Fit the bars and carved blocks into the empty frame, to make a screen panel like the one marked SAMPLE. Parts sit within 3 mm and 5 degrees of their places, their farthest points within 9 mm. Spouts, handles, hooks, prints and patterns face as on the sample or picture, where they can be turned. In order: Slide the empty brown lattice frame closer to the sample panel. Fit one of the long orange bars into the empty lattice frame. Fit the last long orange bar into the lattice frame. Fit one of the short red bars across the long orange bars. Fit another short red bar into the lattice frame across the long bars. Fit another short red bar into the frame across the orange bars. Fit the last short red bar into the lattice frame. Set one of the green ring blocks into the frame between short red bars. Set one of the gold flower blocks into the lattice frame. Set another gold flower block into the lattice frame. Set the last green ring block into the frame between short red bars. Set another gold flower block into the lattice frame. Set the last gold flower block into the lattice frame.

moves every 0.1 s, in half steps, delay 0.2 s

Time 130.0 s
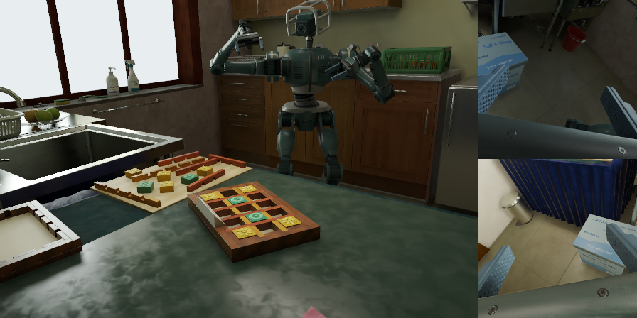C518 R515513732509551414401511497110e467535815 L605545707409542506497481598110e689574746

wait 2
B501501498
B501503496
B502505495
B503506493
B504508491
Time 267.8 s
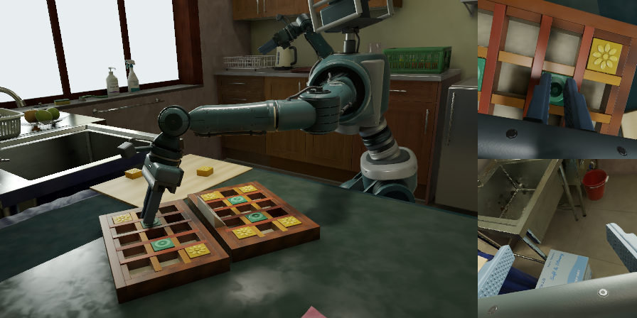C518 R523513674414551509517512598110e614535703 L446590428467593486459500591016e539539446

L507470505
L509438514503504496533
L512436543502512499500
L518460574500522500500
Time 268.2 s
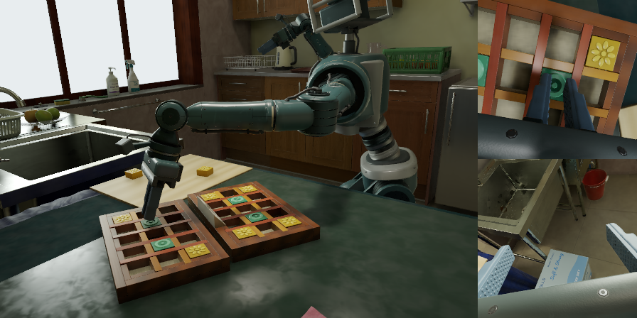C518 R523513674414551509517511598110e614535704 L447586429470594487460500592016e538540446

L521484594500528500500
L525498603501530497500
L525504608501530497500
L525504608500530500500
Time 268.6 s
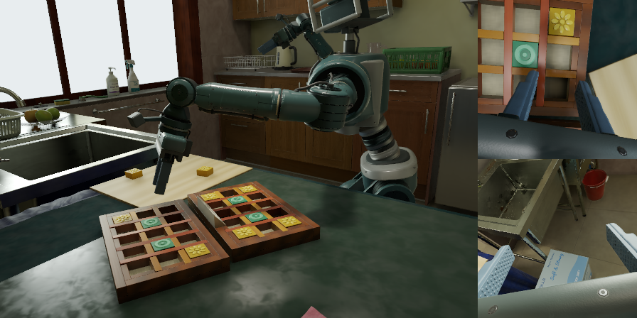C518 R523513674414551509517511598110e614535704 L451579446468594492476500597049e543537444

L525504608500532500500
L525504608502532499500
L525504608502530499500
L525504608501530497500
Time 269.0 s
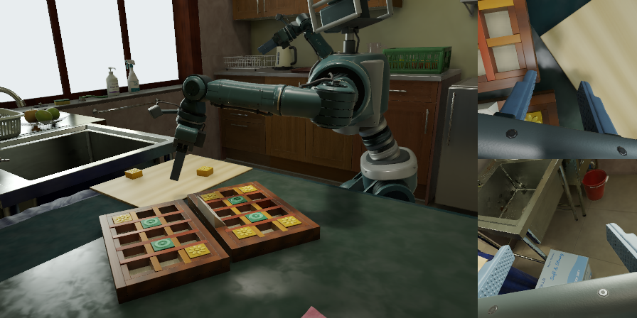C518 R523513674414551509517511598110e614535704 L458579472468595500502501600049e545536443

L525504608501532497500
L525504608500532500500
L526502605500530500500
L525504603502530499500e457514516
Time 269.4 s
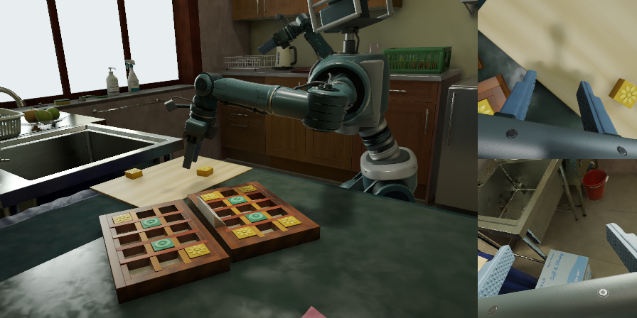C518 R523513674414551509517511598110e614535704 L464580492469595507522500598049e542537444

Re507494497 L525510597502528499500e456510519
Re498502501 L521518585500524500500e458512518
L514526556500516500500e471510514
L507528528502508499500
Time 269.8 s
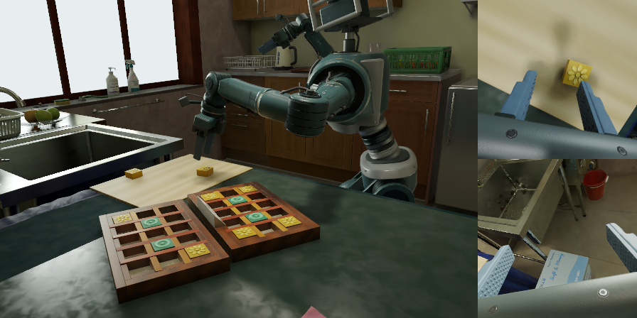C518 R523513674414551509517511598110e614535703 L470582516472595513544501590049e531541449

L502518508
L501508502
hold
hold
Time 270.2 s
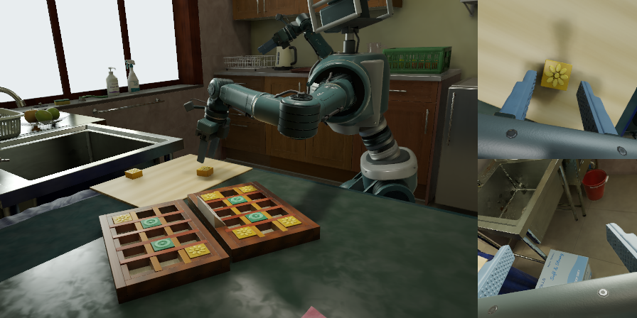C518 R523513674414551509517511598110e614535704 L471586519472595515548500588049e530542450

L496510502
L491520504499500498500
L489526505
L489528505
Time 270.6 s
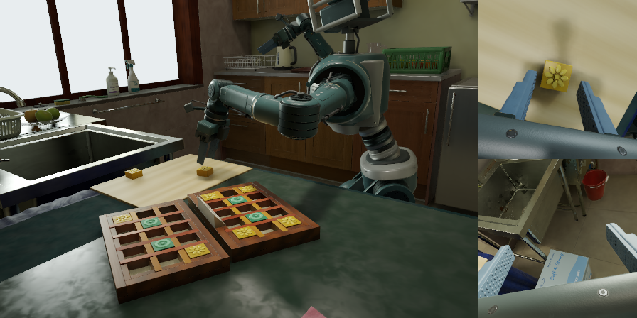C518 R523513674414551509517511598110e614535704 L471587520473595515547500588049e529542450

L495526503
L498522501
L500512500
hold
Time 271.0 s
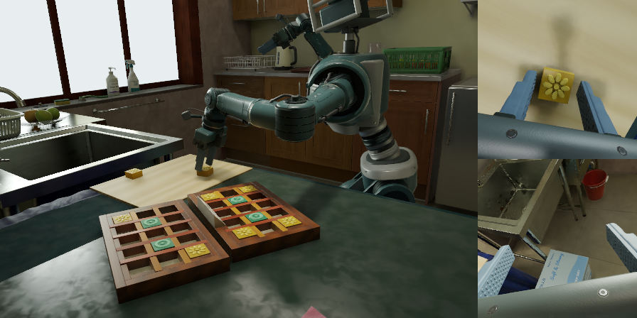C518 R523513674414551509517511598110e614535704 L469593521473595515547500588049e528544451

hold
L500500500500500500460
L500500500500500500460
L500500500500500500460
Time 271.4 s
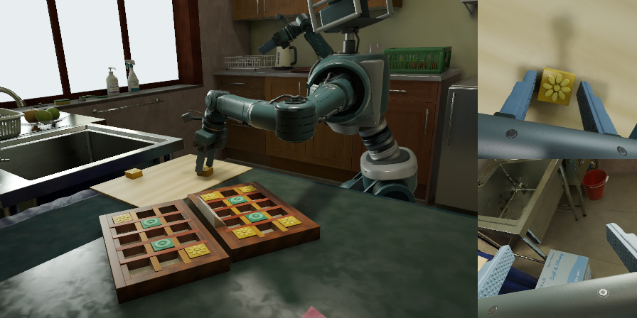C518 R523513674414551509517511598110e614535704 L469594520473595515547500588048e528544451

L500500500500500500490
L500500500500500500490
L500500500500500500490
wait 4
L500482500
L499460498
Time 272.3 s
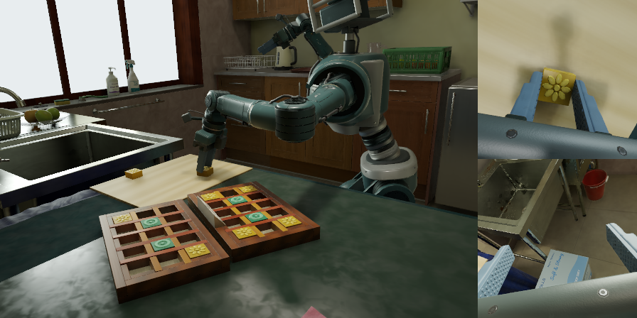C518 R523513674414551509517511598110e614535704 L469594520473595515547500588036e528544451

L498442481500494500500
L492436461500486500500
L487456431500476500500
L483484406500468500500
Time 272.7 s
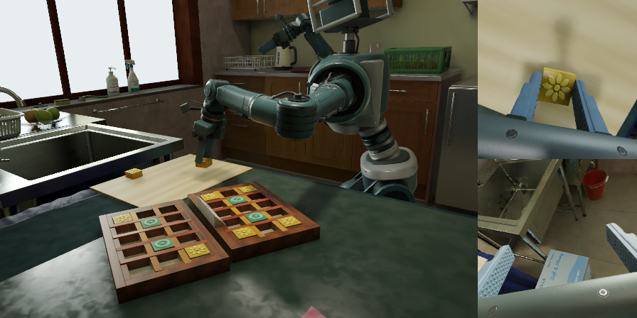C518 R523513674414551509517511598110e614535704 L468585518473595514545500589036e528543451

L479498392500464500500
L479500392498462501500
L481502392498462501500
L481500392500462500500
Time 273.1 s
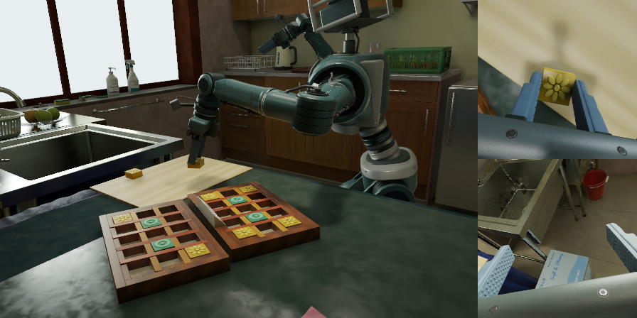C518 R523513674414551509517511598110e614535704 L463581495470595506518500598036e539539446

L481500392500462500500
L482500393498462501500
L482500393498464501500
L481500396500464500500
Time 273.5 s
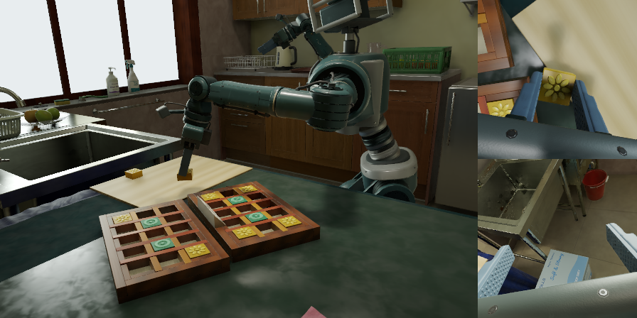C518 R523513674414551509517511598110e614535704 L459581471469595497490500599036e545537444

L483504400499464498500
L485510409499468498500
L489518436498478501500
L493524468498488501500
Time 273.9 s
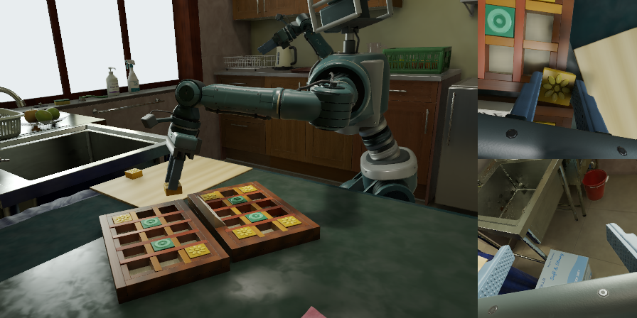C518 R523513674414551509517511598110e614535704 L455582450472596489464500593036e544537444

L497516488
hold
hold
L501500502
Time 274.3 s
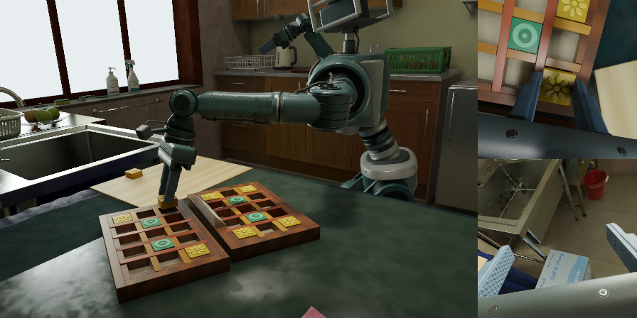C518 R523513674414551509517511598110e614535704 L454585445473595487459501591036e544537444

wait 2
L500504500
L500508500501500502500
L498510501
L498510501
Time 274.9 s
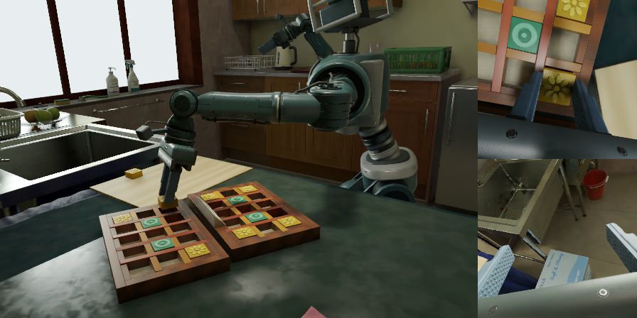C518 R523513674414551509517511598110e614535704 L454586445473595487459501591036e544537444

L500510500
L500510500
L500510500
L500512500
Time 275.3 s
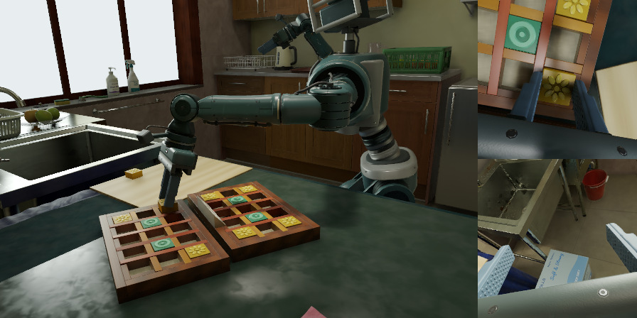C518 R523513674414551509517511598110e614535704 L454588445472595487459500591036e544537444

L500510500
L500510500
L500510500
L500508500
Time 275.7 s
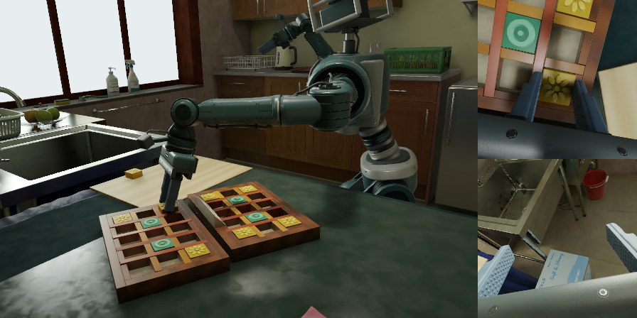C518 R523513674414551509517511598110e614535704 L454590445472595487459500591036e544537444

hold
hold
L500502500500500500510
L500502500500500500506
hold
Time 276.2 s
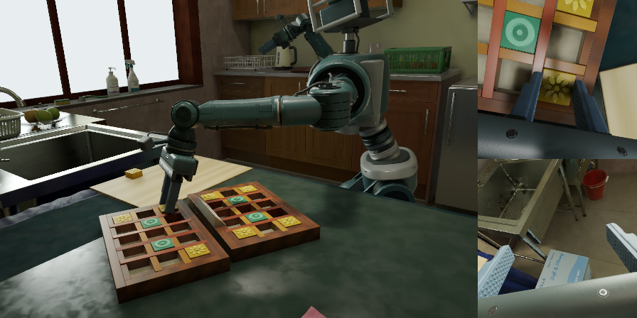C518 R523513674414551509517511598110e614535704 L454591445472595487459500591036e544537444

hold
hold
hold
L501484497
L499468503500498500500
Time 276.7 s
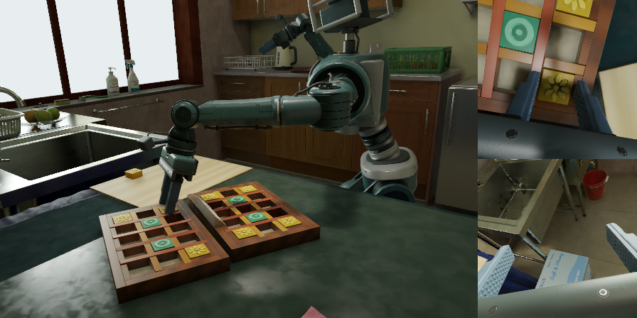C518 R523513674414551509517511598110e614535704 L454591445472595487459500591042e544537444

L487462528499494503500
L472466556496492506507
L461480576495488507500
L458492587495486507500
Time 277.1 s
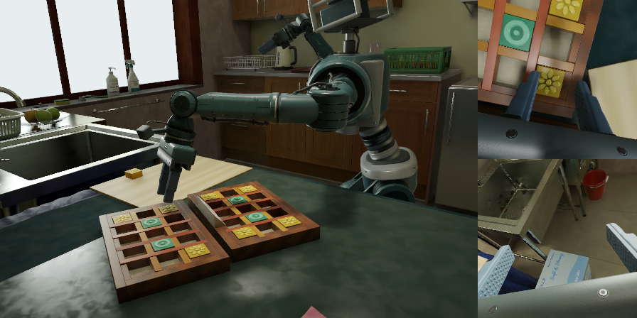C518 R523513674414551509517511598110e614535704 L452585449471595486457500590042e543537444

L454498593494486510500e436518529
L454500593494484510500e432516535
L456500592494484510500e428518544
L456500592493486508500e427518551
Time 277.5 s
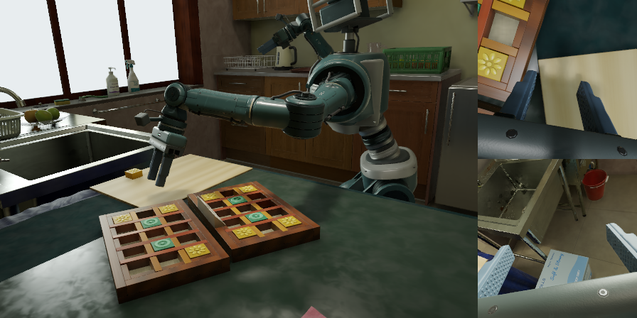C518 R523513674414551509517511598110e614535703 L442583471466591477446501584049e528542451

L456498592493486508500
L456500592494484510500
L456500592494484510500
L458500592493486508500
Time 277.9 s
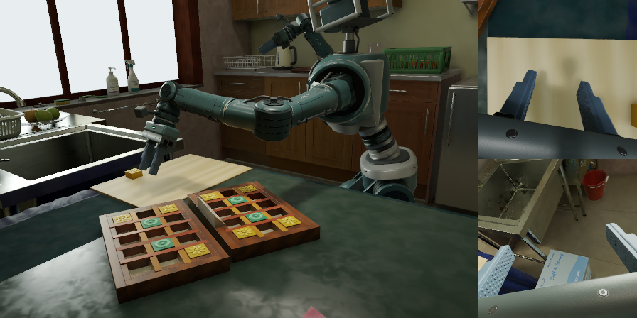C518 R523513674414551509517511598110e614535704 L432583491463587468437502578049e512546464

L458498592493486508500
L458498592494486510500
L459502586494486510500
L466506576493488508500
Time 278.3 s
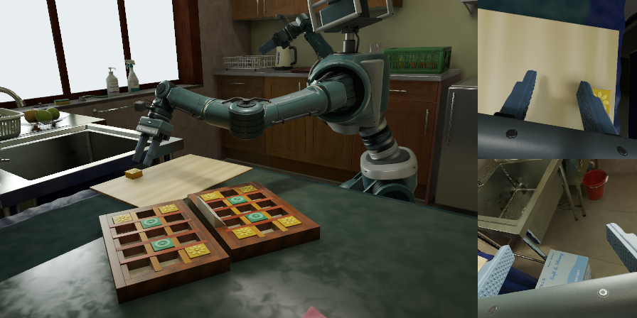C518 R523513674414551510517511598110e614535704 L424583509462584461429501571049e502548478

L477514553496492506500
L487520528499496503500
L494516510
hold
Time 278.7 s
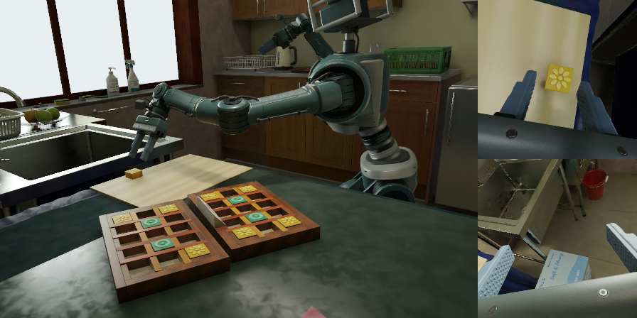C518 R523513674414551509517511598110e614535704 L418585523461580454424500565049e494548496

hold
hold
L494506492
L486514485498500501500
L481522478
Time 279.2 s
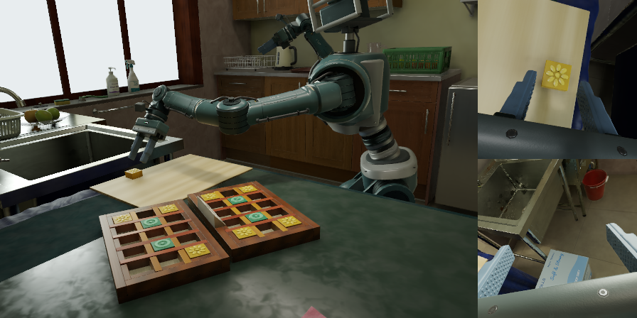C518 R523513674414551509517511598110e614535703 L417586524461580455424500565049e493549497

L481526480
L489524486
L496520495501502502500
L500512500
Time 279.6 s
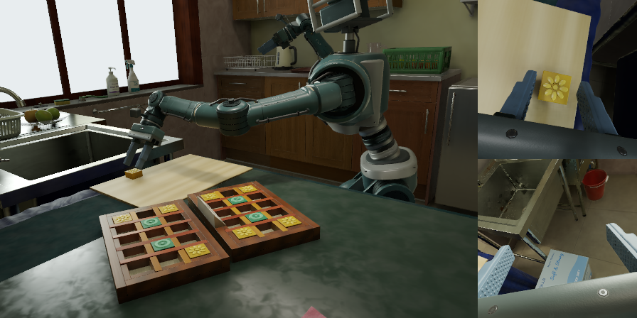C518 R523513674414551509517511598110e614535703 L414590520461580454424500565049e493551498

L500506500500500500500
hold
L500500500500500500460
L500498500500500500460
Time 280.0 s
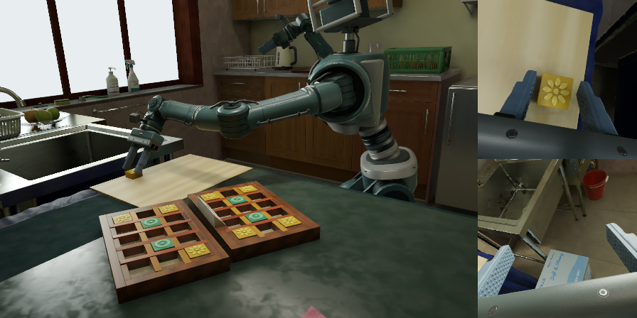C518 R523513674414551509517511598110e614535703 L413593519460580454424500565049e494552497

L500500500500500500460
L500500500500500500461
hold
hold
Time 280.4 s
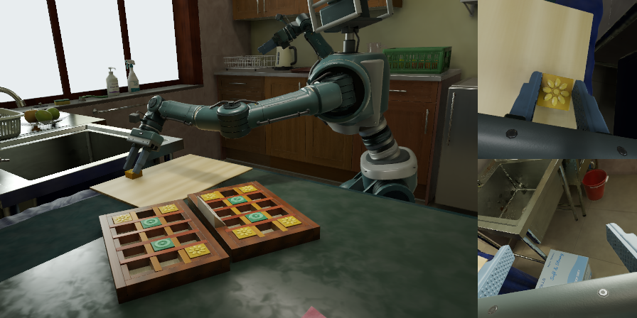C518 R523513674414551509517511598110e614535703 L413593519460580454424500565037e494552497

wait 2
L500482500
L501460497
L506440484500502500500
L511436463500504500500
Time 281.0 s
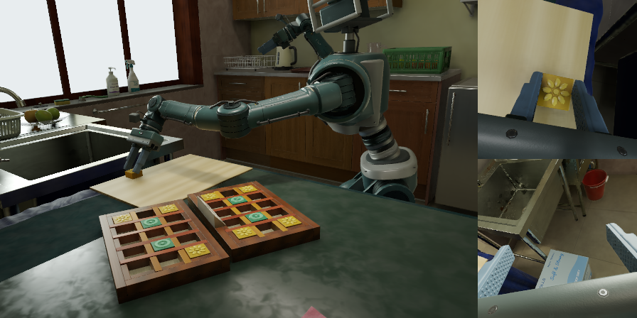C518 R523513674414551509517511598110e614535703 L413592519460580454424500565036e494551497

L520456430500506500500
L527484405500508500500
L531500394500510500500
L531500394500510500500
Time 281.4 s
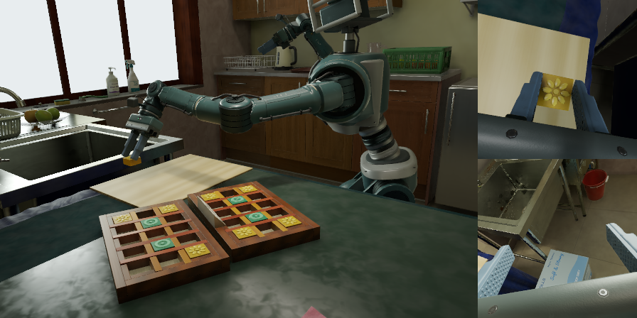C518 R523513674414551509517511598110e614535703 L416580508458579456427500568036e499547483

L532500396500510500500
L531500394500510500500
L531500394499510498500
L531498394500510500500
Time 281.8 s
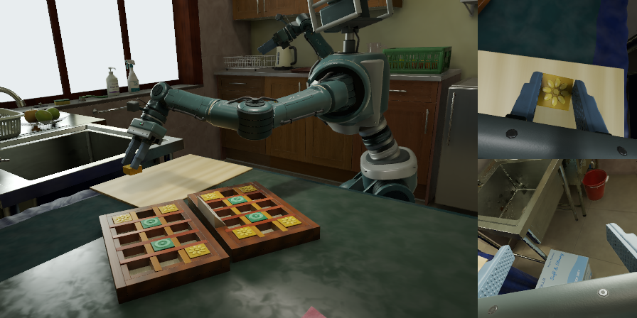C518 R523513674414551509517511598110e614535704 L423580485455579459432499574036e512546464

L532500396500510500500
L531500394500508500500
L529500395498510501500
L532500396498510501500
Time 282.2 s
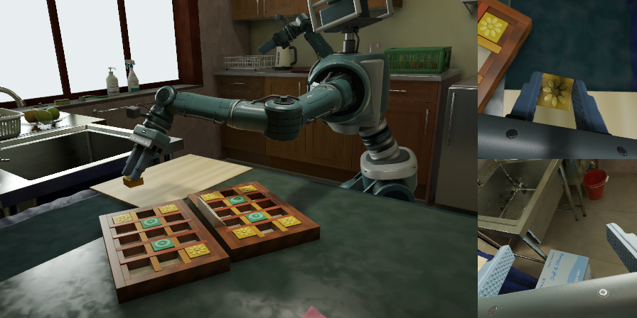C518 R523513674414551509517511598110e614535704 L429580465453580462437500578036e523544454

L532500396500510500500
L531498394500510500500
L531498394500510500500
L534500395500510500500
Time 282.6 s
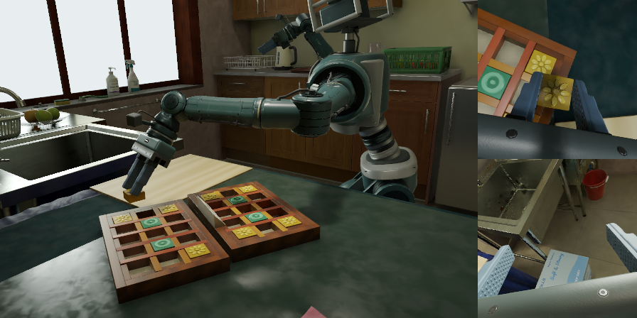C518 R523513674414551509517511598110e614535704 L436580439449579466444500583036e539539445

L532500396500510500500
L532500396498510501500
L532500396498510501500e514502493
L533500398500510500500
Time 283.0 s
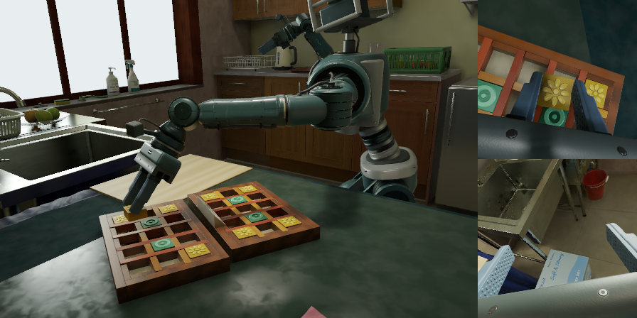C518 R523513674414551509517511598110e614535704 L442580416447579470451499587036e547536443

L529504404500510500500
L525512414497508499500
L516522441497506499500
L509526469
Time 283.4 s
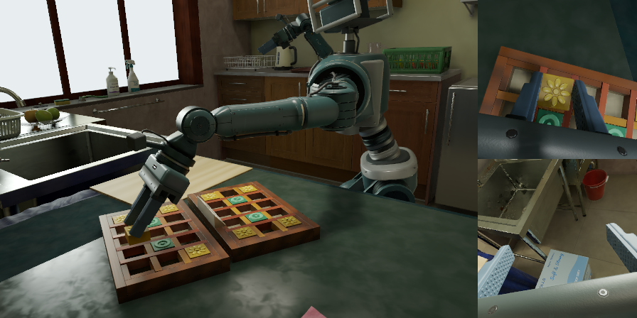C518 R523513674414551509517511598110e614535704 L448580396445579474456499590036e546537443

L503516488
L503506496
hold
hold
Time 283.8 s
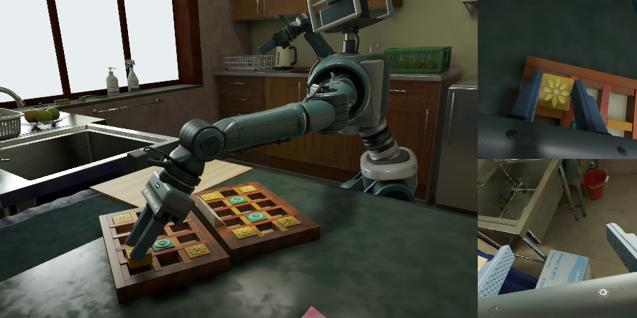C518 R523513674414551509517511598110e614535704 L450585388444579475459500591036e543538444

hold
L500504500
L501510502
L499512503
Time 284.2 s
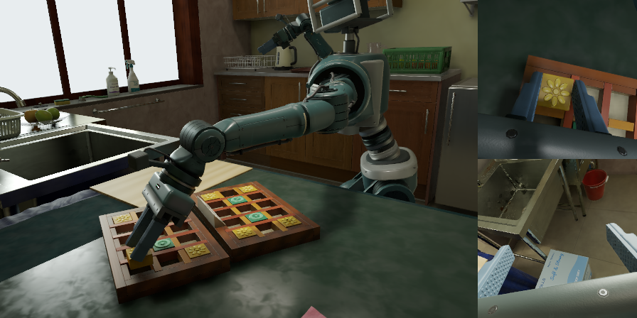C518 R523513674414551509517511598110e614535704 L450585388444579475459500591036e543538444

L500510500
L500508500
L500508500
L498508501
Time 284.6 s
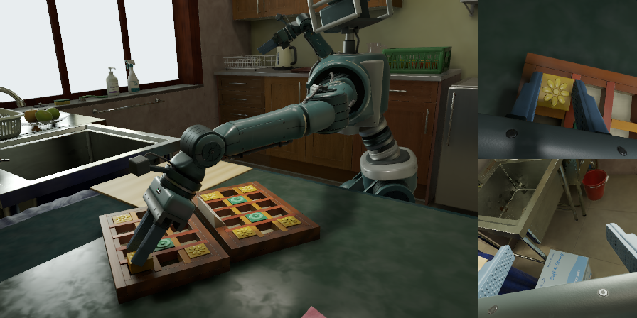C518 R523513674414551509517511598110e614535704 L450587388444579475459500591036e543538444

L500510500
L500510500
L500508500
L500508500
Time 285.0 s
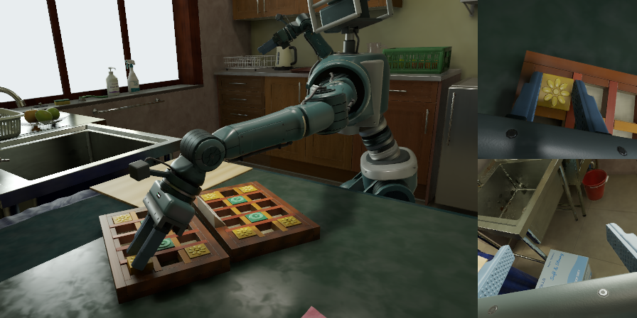C518 R523513674414551509517511598110e614535704 L450589388444579475459500591036e543539444

L502508499
L502508499
hold
hold
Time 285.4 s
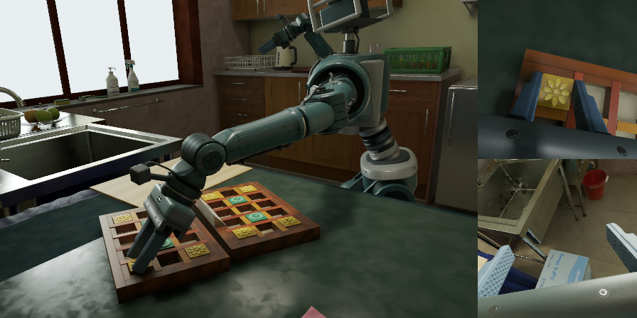C518 R523513674414551509517511598110e614535704 L450590388444579475459500591036e543539444

L500504500501502497510
L500504500501502497507
hold
hold
hold
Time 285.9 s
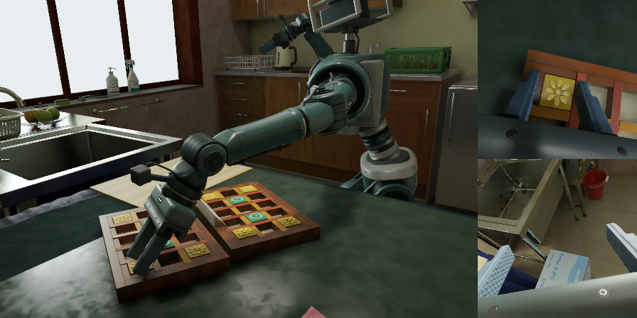C518 R523513674414551509517511598110e614535704 L451590387444579475459500591046e542539444

hold
hold
hold
hold
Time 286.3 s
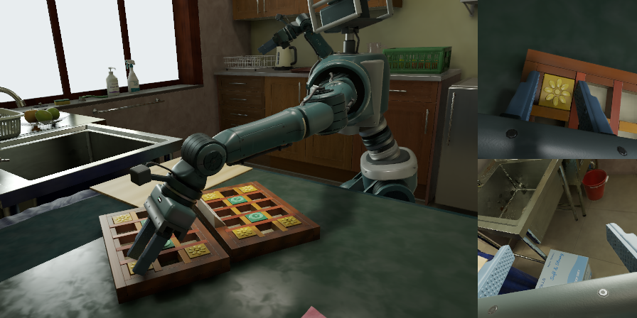C518 R523513674414551509517511598110e614535704 L451590387444579475459500591043e542539444

L498486505
L498466505
L505440506
L516428510500500500523
L538436528
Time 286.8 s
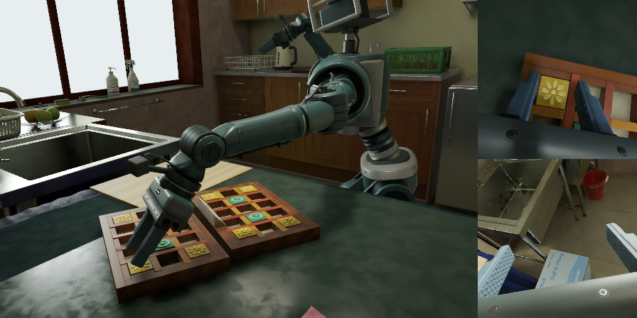C518 R523513674414551509517511598110e614535704 L450586388444579475460500591043e543538444

L559454549e598476482
L573468560e610472489
L576478565500500500500e607474497
L579480566e603474506
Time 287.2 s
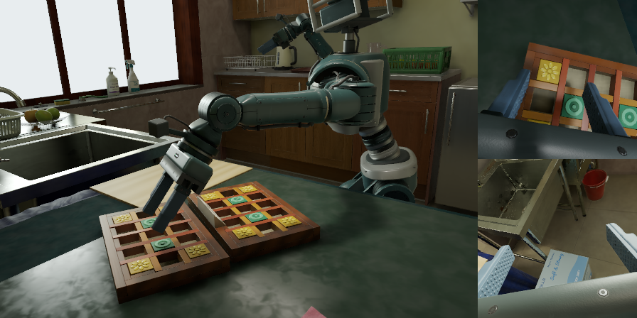C518 R523513674414551509517511598110e614535704 L460573396444579475459500591066e556534441

L579480566
L574482562
L565484557
L550490543
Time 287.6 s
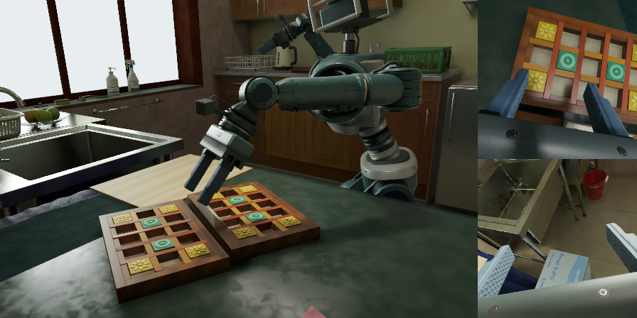C518 R523513674414551509517511598110e614535704 L479568411444579474459501591066e583527443

L534494528
L516498515
hold
hold
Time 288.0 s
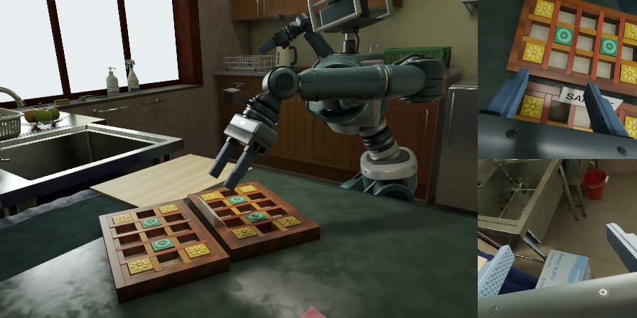C518 R523513674414551509517511598110e614535704 L487566417444579475459501591066e591525445

hold
hold
hold
hold
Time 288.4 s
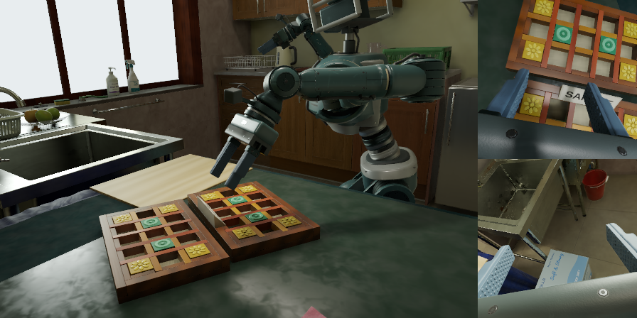C518 R523513674414551509517511598110e614535704 L487566417444579475459500591066e592525445

hold
hold
hold
hold
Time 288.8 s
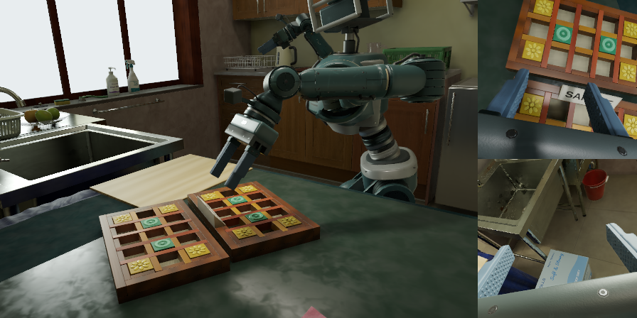C518 R523513674414551509517511598110e614535704 L487566417444579475459500591066e592525445

done
